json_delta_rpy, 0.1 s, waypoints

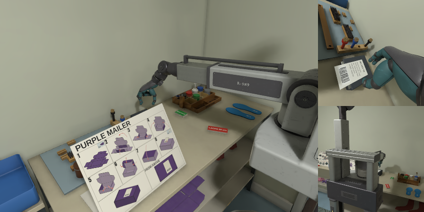R 757 111 155, -1 -1 -100, 81 58 -1, 54, tips 15 13 122, 24 82 123, 6 82 123, -9 32 78, -18 33 70. Base. Camera -63 770 675, 65 -60 -46, -68 -73 -2

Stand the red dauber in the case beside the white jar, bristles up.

{"arm": {"position": {"x": -6.3, "y": 76.1, "z": 7.1}, "rotation": {"roll": 0.6, "pitch": 0.2, "yaw": 4.8}, "grip": 0.59, "thumb": {"thumb_x": 0.0, "thumb_y": -0.3, "thumb_z": 0.2}, "index": {"index_x": 0.0, "index_y": -0.5, "index_z": 0.0}, "middle": {"middle_x": -0.1, "middle_y": -0.4, "middle_z": 0.0}, "ring": {"ring_x": -0.3, "ring_y": 0.0, "ring_z": -0.9}, "little": {"little_x": 0.4, "little_y": 0.2, "little_z": 0.4}}, "base": {"forward": 0.0, "left": -0.7, "turn_left": 0.0}}
